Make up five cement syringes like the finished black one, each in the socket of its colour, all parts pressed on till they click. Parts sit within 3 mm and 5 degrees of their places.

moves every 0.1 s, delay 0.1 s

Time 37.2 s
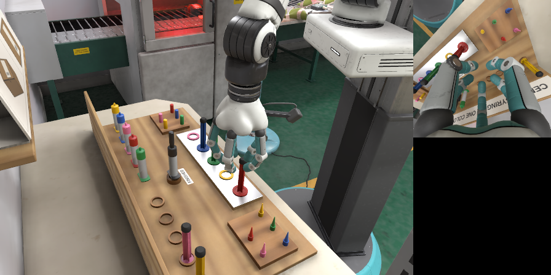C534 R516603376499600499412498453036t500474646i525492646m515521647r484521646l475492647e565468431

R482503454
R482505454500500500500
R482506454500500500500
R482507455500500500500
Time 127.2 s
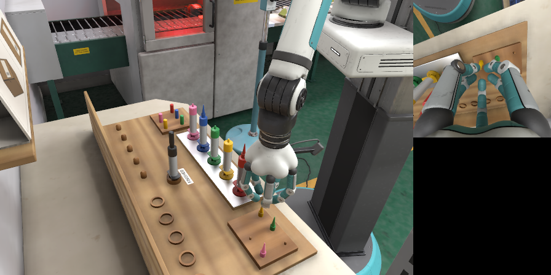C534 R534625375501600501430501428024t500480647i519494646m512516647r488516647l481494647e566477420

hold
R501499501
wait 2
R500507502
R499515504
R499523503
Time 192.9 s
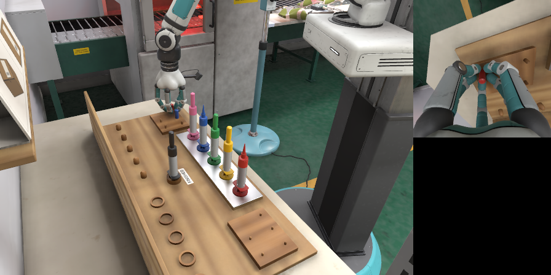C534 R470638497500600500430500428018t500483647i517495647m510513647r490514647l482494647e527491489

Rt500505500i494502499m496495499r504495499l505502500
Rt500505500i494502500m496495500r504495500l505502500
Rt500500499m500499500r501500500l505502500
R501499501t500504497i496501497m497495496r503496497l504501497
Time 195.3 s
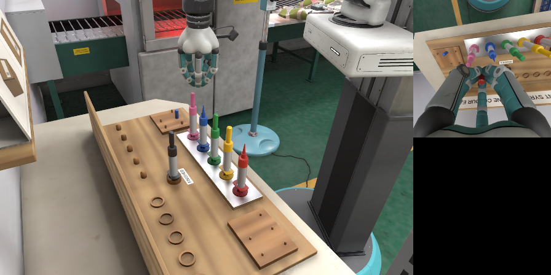C534 R497589446500600501445501417007t500488647i511497646m506509646r493510646l488496646e563453467

R525494455499496500500
R526496455499496500500
R525498454499496500500
R525500454499496500500i483505488
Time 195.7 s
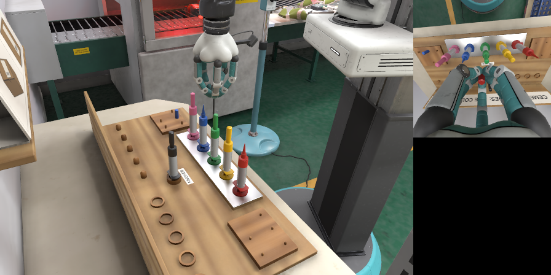C534 R507588426499600501450500413007t500488647i511497646m506509646r493510646l488496646e569451460

R526502455500496499500
R526504455500496499500
R524507456499497500500
R521510463499498500500
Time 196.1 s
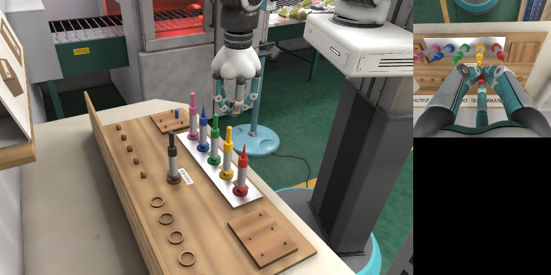C534 R518589406500600501455501411007t500488647i511497646m506509646r493510646l488496646e572452452

R516512472i483504489l517506489
R510512484
R505509493
R502504499
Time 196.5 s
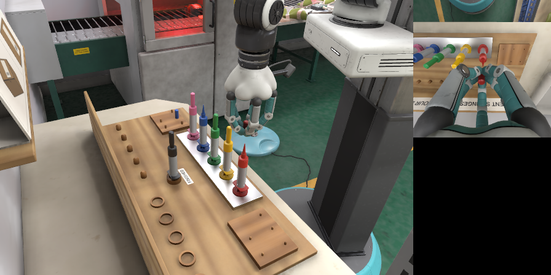C534 R523594395500600501456501410007t500488647i510496646m506509646r493510646l488497646e572456444

R502501501
hold
R501499501i484506489m491484488l517504489
hold
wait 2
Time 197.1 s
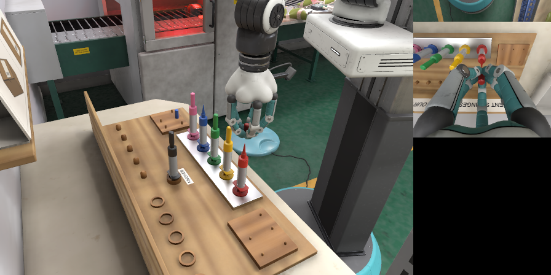C534 R524595395500600500456500410007t500488647i510497646m506509646r493510646l488496646e571456443

R501504501
R501509501499500500500
R500510501
R500508501m490485489
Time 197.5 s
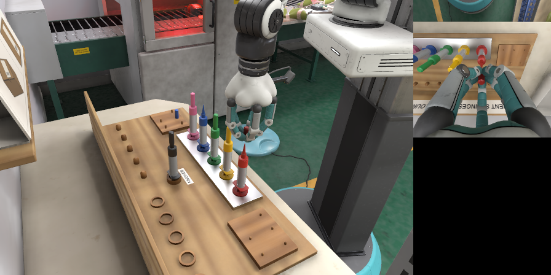C534 R524598395500600500456500410007t500488647i510497646m507509646r493510646l488496646e570457442

R501507501
R501508501
R501510501
R501512501
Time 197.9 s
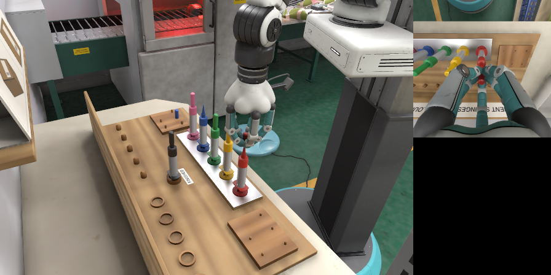C534 R524602395500600500456500410007t500488647i510497646m506509646r493510646l488496646e568459441

R501512501
R501510501
R501505501
hold
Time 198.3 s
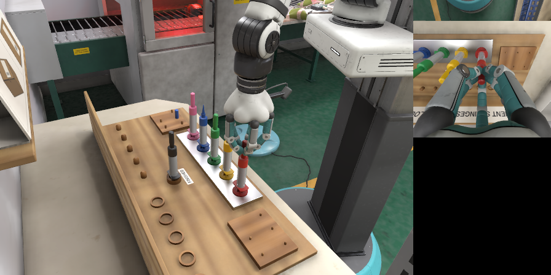C534 R524607395500600500456500410007t500488646i510497646m506509646r493510646l488496646e566462438

hold
R501500501t500510494i488504492m492489492r507488492l513504492
Rt500503499i496501498m497496498r503496498l505501498
Rt500499500i501500500m501500500r500501500l499500500
Rm501500500
Rt500499499m501500499r499501499
Ri500500499m500501499l499500499
Rt500497500i503499500m502502500r498502500l497499500
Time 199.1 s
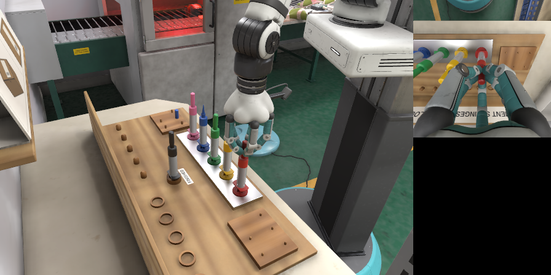C534 R524607395500600500456500410011t500486647i512496646m508510647r492511646l486496646e566462438

Rt500493500i507498500m505507500r496506500l493497500
Rt500491500i510497500m506509500r494508500l490496500
Ri507497500m505507500r496506500l494498500
Rt500497500m503503500
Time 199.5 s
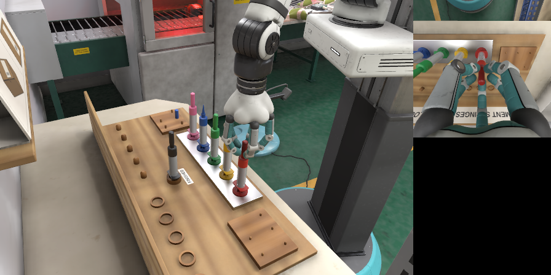C534 R524607395500600500456500410026t500479646i519494646m512517646r488517646l479493646e566462438

Rl500500501
hold
R501504502
R500510502
R500519502
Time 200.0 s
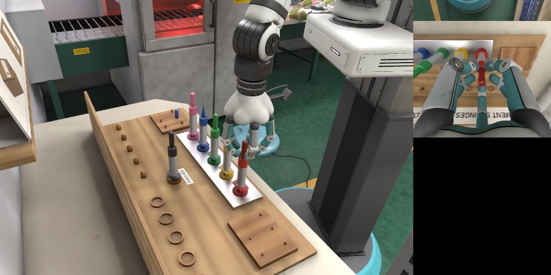C534 R524609395500600500456500410030t500477647i522493646m514518646r487519646l478493647e566462438

R501527501
R501531501
R501530501
R501524501
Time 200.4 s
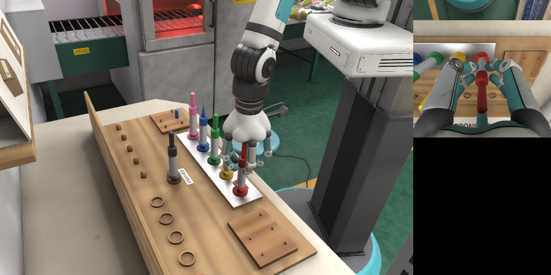C534 R523620395500600500456500410030t500477647i522493646m514518646r487519646l478493647e561469433

R501518501
R501515502
R503517503
R503516503
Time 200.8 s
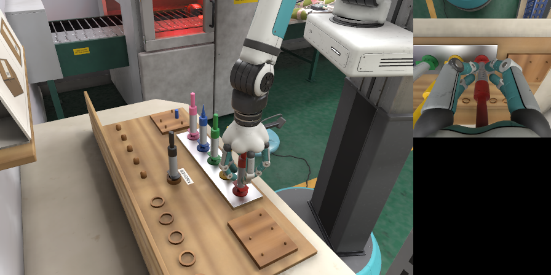C534 R523626395499600499456499410030t500477647i522493646m514518646r487519646l478493647e558474430

hold
hold
R503501504
R503484504
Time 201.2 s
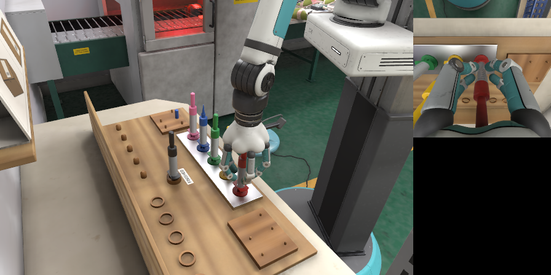C534 R524626395499600499456499410030t500477647i522493646m514518646r487519646l478493647e558474430

R501464502501498500500
R501447502500496500500
R501443503500495500500
R499445505500494500500
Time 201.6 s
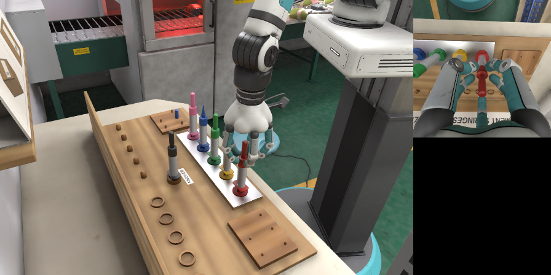C534 R524610395500600500459500409030t500477647i522493646m514518646r487519646l478493647e563465436

R493451514500493500500
R487459526500492499500
R482469537500492499500
R478478544501493500500
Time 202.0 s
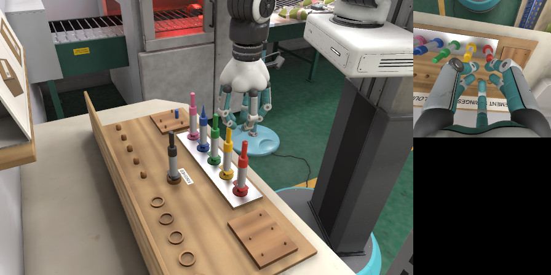C534 R520591403500600499470499405030t500477647i522493646m514518646r487519646l478493647e572454448

R476486547501493500500
R476491548500493500500
R476495548500493500500
R476498548501493501500
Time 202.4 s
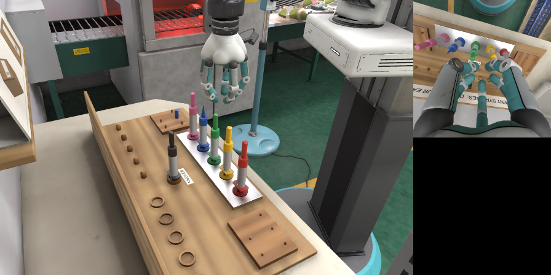C534 R509585423501600499480499402030t500477647i522493646m514518646r487519646l478493647e572450458

R475502548501492501500
R475504548501492500500
R476507549501493500500
R476510548500493501500
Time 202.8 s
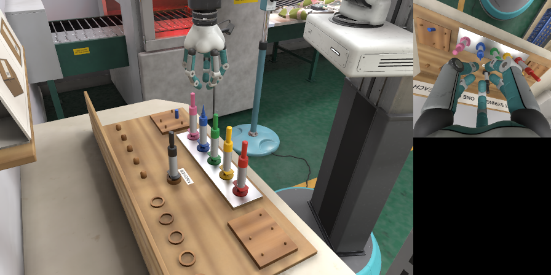C534 R498587443501600500491500400030t500477647i522493646m514518646r487519646l478493647e567451465

R477513547500493501500
R477515546501493501500
R477519545501493500500
R478523544500493500500
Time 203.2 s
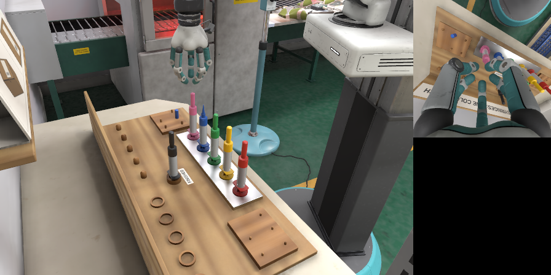C534 R488593463500600500502500400030t500477647i522493646m514518646r487519646l478493647e558455472

R480527541500493501500
R481531538501493501500
R483537533501493501500
R487541528500494501500
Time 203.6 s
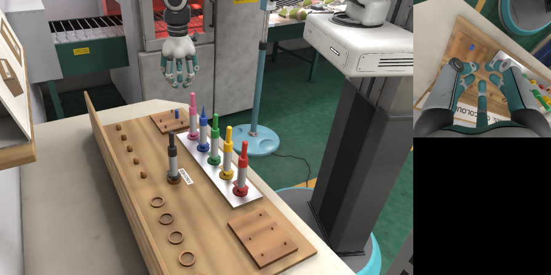C534 R479606480501600500512500401030t500477647i522493646m514518646r487519646l478493647e547464479

R491540520500496501500
R495536512
R498526505
R501516502
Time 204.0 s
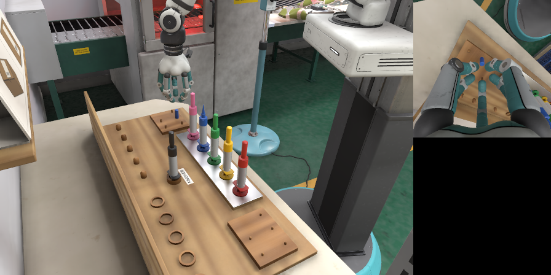C534 R475622487501600499517499401030t500477647i522493646m514518646r487519646l478493647e536476484

R501506501
hold
hold
R501499500
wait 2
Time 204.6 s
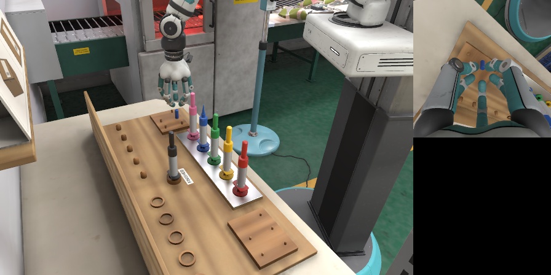C534 R475625488500600500517500401030t500477647i522493646m514518646r487519646l478493647e534479484

R501501500
R501502500500501500500
R500505499500506500500
R500507498500511500500
R501508499500514500500
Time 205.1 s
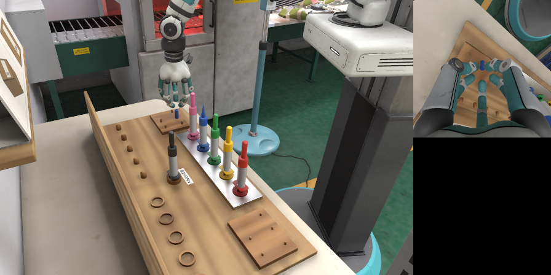C534 R475626487500600500514500401030t500477647i522493646m514518646r487519646l478493647e533480484

R501508500500516500500
R501508500500516500500
R501508500500516500500
R501508501500516500500
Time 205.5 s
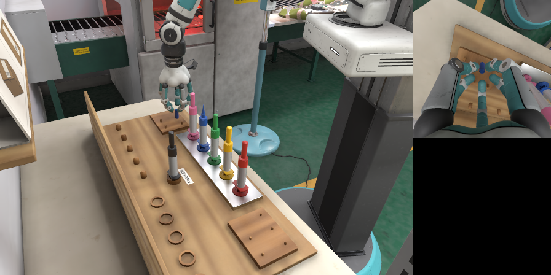C534 R475630487500600500491500400030t500477647i522493646m514518646r487519646l478493647e531483483

R501509501500517500500
R501509500500517500500
R501508500500515500500
R501507501500511500500
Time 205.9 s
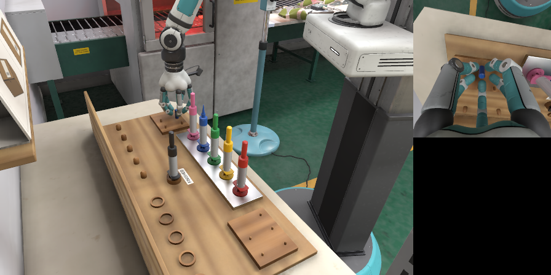C534 R475635487501600500467500406030t500477647i522493646m514518646r487519646l478493647e529486484

R501506501500507500500
hold
R500501500500501501500
hold
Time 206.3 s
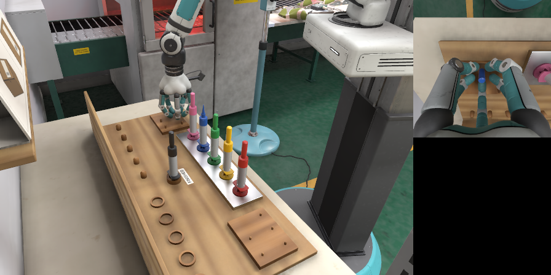C534 R475637487501600500456500410030t500477647i522493646m514518646r487519646l478493647e528488484

R501500500500500500500
R501499501
hold
Rt500502500m499499500r500499500l502501499
Rt500505500i497502500m497497500r502497500l505502499
R501500500
